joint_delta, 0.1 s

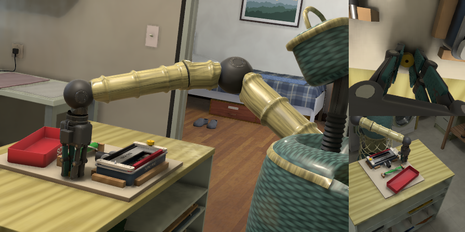R joints 117 3 68 80 -59 -77 -39, 744 209 36, 0 0 -100, -96 -29 0, 22. Torso joints 440. Camera -547 1063 575, 70 -68 -22, -67 -73 11

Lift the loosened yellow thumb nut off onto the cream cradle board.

R497500499501498502496522
